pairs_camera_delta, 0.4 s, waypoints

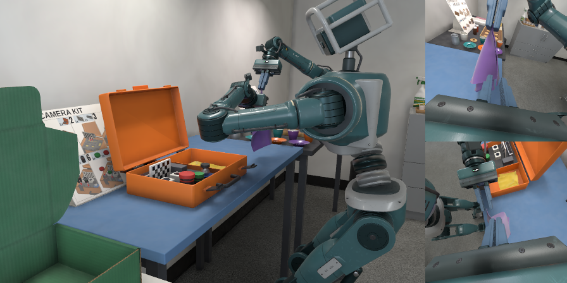R 203 -227 1537, -30 91 -30, -86 -12 49, 2. L 192 -129 1481, 45 24 86, 86 11 -49, 17. Base. Camera 417, 1 -98 -21

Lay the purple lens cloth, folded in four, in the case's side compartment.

R: position x=+0 y=+0 z=+0 rotation rx=+0.1 ry=+0.7 rz=+0.0 grip=+1 | L: position x=+7 y=+4 z=+11 rotation rx=-0.3 ry=+0.3 rz=+0.0 grip=-1 | base forward=+0 left=+0 turn_left=+0.0
